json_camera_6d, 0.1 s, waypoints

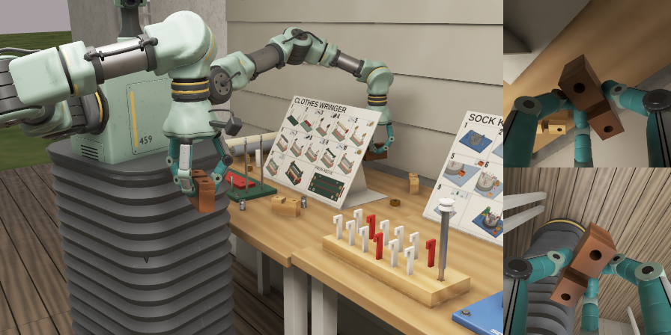R -92 34 914, 3 96 28, -94 12 -32, 23, tips 0 -26 147, 11 12 143, -12 12 143. L 401 -56 1774, 3 96 29, -35 -26 90, 19, tips 0 26 147, 7 -11 141, -7 -11 142. Base. Camera 566, -3 -96 -28
{"right": {"position": [-0.092, 0.034, 0.914], "rotation": [0.345, 0.255, -0.903, -0.938, 0.123, -0.324], "gripper": 0.023, "thumb": [0.000, -0.026, 0.147], "index": [0.011, 0.012, 0.143], "middle": [-0.012, 0.012, 0.143]}, "left": {"position": [0.401, -0.056, 1.774], "rotation": [-0.938, 0.129, -0.322, -0.346, -0.257, 0.903], "gripper": 0.019, "thumb": [0.000, 0.026, 0.147], "index": [0.007, -0.011, 0.141], "middle": [-0.007, -0.011, 0.142]}, "base": [0.000, 0.000, 0.000]}

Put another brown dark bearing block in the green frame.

{"right": {"position": [-0.092, 0.034, 0.914], "rotation": [0.346, 0.255, -0.903, -0.938, 0.124, -0.324], "gripper": 0.008, "thumb": [0.000, -0.015, 0.143], "index": [0.009, 0.005, 0.141], "middle": [-0.010, 0.007, 0.142]}, "left": {"position": [0.399, -0.118, 1.756], "rotation": [-0.942, 0.120, -0.313, -0.334, -0.257, 0.907], "gripper": 0.006, "thumb": [0.000, 0.017, 0.144], "index": [0.011, -0.007, 0.142], "middle": [-0.012, -0.007, 0.142]}, "base": [0.000, 0.000, 0.000]}
